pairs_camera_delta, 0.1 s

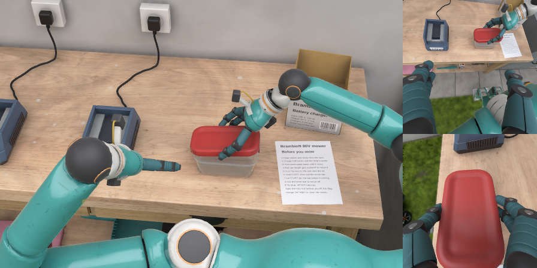R 60 14 1453, -64 53 55, 10 -65 75, 91, tips 0 -56 146, 12 53 146, -12 51 147. L -124 57 1139, 22 7 97, 97 8 -22, 126, tips 0 75 145, 12 -74 147, -12 -74 147. Camera 2047, -1 -68 -73

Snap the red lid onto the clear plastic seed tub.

R: position x=+1 y=+6 z=+7 rotation rx=-0.9 ry=-1.0 rz=+0.9 grip=-15 thumb thumb_x=+0 thumb_y=+31 thumb_z=-2 index index_x=+0 index_y=-25 index_z=-2 middle middle_x=+0 middle_y=-23 middle_z=-2 | L: position x=+0 y=+0 z=+0
